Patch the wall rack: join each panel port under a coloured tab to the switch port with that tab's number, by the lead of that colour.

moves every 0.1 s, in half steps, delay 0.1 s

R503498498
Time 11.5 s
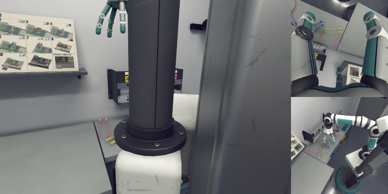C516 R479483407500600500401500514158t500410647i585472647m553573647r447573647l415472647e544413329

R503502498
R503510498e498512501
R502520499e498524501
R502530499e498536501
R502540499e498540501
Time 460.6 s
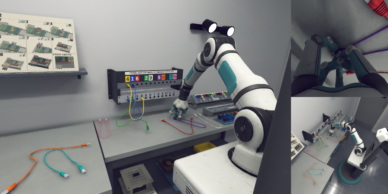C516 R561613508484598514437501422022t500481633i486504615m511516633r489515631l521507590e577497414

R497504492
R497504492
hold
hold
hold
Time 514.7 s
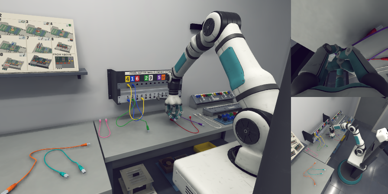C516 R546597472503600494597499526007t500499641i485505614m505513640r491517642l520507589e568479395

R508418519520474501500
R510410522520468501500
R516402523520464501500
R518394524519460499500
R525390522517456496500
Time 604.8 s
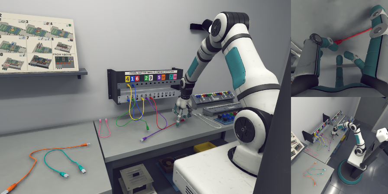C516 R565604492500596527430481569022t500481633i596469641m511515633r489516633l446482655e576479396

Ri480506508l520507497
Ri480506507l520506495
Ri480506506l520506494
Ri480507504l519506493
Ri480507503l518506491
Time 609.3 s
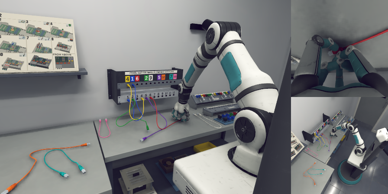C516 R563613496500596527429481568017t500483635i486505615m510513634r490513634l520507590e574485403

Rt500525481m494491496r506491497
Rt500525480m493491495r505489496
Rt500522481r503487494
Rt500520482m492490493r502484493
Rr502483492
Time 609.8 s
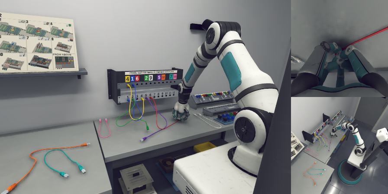C516 R563612496500596527429481568005t500496637i486505615m507510637r495516639l520507590e574485403

hold
hold
R502500499r502486493
R502498499
R502494499
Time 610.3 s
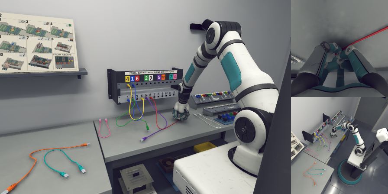C516 R563612496500596527429481568005t500496638i486505615m506510637r494515639l520507590e574485403

R501492497
R499488496
R501484494
R502480492
R502480492
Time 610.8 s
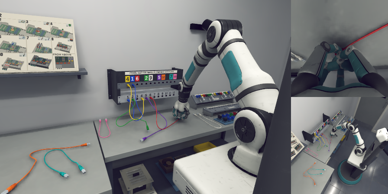C516 R563610496500596527429481568005t500497638i486505615m506510638r494516640l520507590e574484402

R500478493
R500480493
R501486494
hold
hold
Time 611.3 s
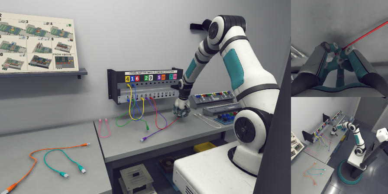C516 R563605494500596527429481568005t500496638i486505615m506510638r494515640l520507590e575481399

hold
R526494475494522502500
R551488451488542503500
R562484439486552505500
R561486440483552504500
R559486441484552501500
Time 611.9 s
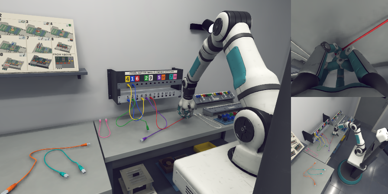C516 R572604486504598520449485585005t500497638i486505615m506510638r494516640l520507590e578478395

R559488441486552500500
R558486439489552498500
R552488438489550498500
R538490435490548500500
R523492434494546502500
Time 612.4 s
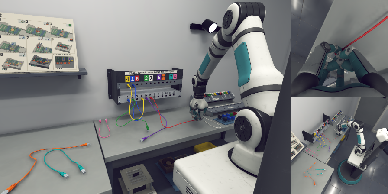C516 R587601470509599505494496600005t500496638i486505615m506510638r494515640l520507590e582473388

R507494432497540502500
R497496435499536503500
R488496436499534503500
R486496437501532504500
R486498437501532504500
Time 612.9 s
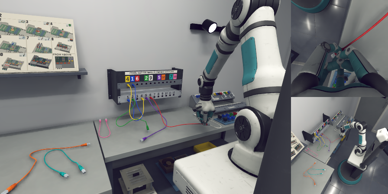C516 R589600452508600499531499595005t500496638i486505615m506510638r494515640l520507590e583468378

R488498436501532504500
R488498436499532503500
R488498436499532503500
R486498437499532503500
R488498440499530503500
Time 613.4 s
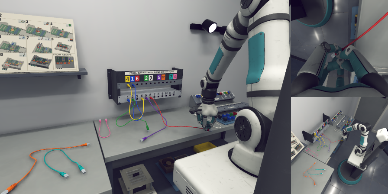C516 R585599435504600498558499582005t500497638i486505615m506510638r494516640l520507590e583464366

R494498463501518502500
R498498487501506502500
hold
R501500502498500501500
hold
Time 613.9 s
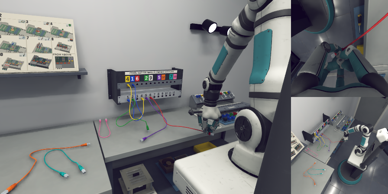C516 R583599427502600498569500573005t500496638i486505615m506510638r494515640l520507590e583462359

hold
R505500497
R509500492
R510502490
R509502492
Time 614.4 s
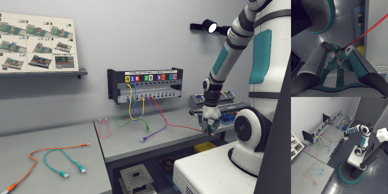C516 R583599427502600498569500573005t500496638i486505615m506510638r494515640l520507590e583462359

R509502492
R509502492
R509502492
R509502492
R509502492
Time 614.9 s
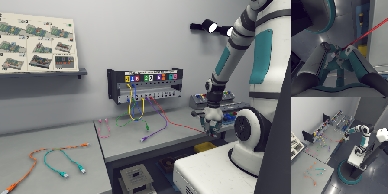C516 R586600425502600498569500573005t500497638i486505615m506510638r494516640l520507590e583462358

R509502492
R509502492
R509502492
R509502492
R509502492
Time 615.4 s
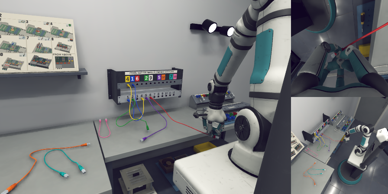C516 R588601423502600498569500573005t500496638i486505615m506510638r494515640l520507590e584462357

R510502493
R510500493
R509502492
R509502492
hold
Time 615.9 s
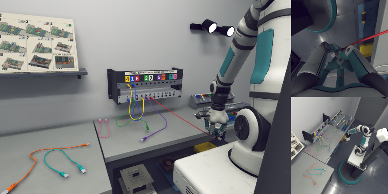C516 R590602421502600498569500573005t500497638i486505615m506510638r494515640l520507590e584462356

R500498500
hold
hold
hold
hold
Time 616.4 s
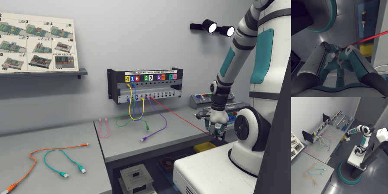C516 R590602421502600498569500573005t500497638i486505615m506510638r494516640l520507590e584462356

hold
R496502529499486498500
R491502562498470497500
R489502580498462497500
R489500577498462497500
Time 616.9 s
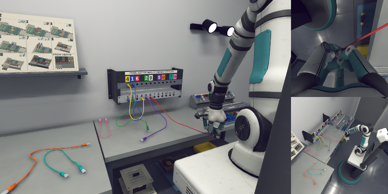C516 R589602427503600497561500579005t500496638i486505615m506510638r494515640l520507590e584463362

R488500576498462497500
R488500576498464497500
R486502572492466498500
R486504568484470501500
R487504562477474501500
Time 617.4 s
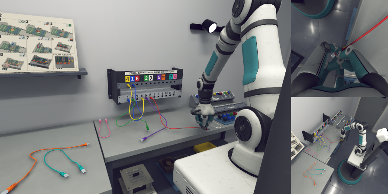C516 R586602446507600496534502594005t500497638i486505615m506510638r494515640l520507590e582468379

R487506555472478502500
R485510546472482502500
R487516538474486501500
R492522524483490500500
R498526511493496500500
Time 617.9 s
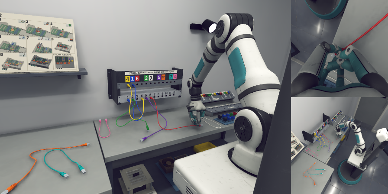C516 R582605460509596474513525596005t500497638i486505615m506510638r494516640l520507590e580481399

R501526502498498501500
R502524499
R499514498
R499504498
hold
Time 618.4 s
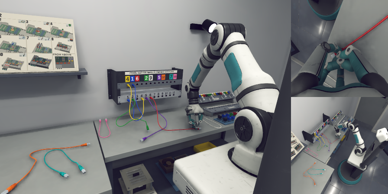C516 R581612463510594469509531595005t500496638i486505615m506510638r494516640l520507590e579486405

hold
hold
hold
hold
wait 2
Rt500491501m505506501r494505501
